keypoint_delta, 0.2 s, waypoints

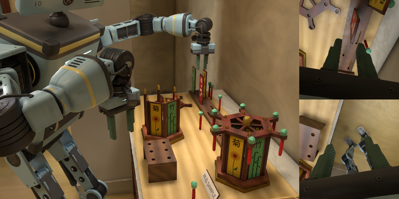R -93 418 729, 0 100 0, -75 0 -67, 52. L 251 446 1413, -2 100 0, 99 2 14, 26. Base. Camera 683, -1 40 92, 100 3 0

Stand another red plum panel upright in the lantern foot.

R500500500500501500500500500 L506521511501500500501500501 B500500500
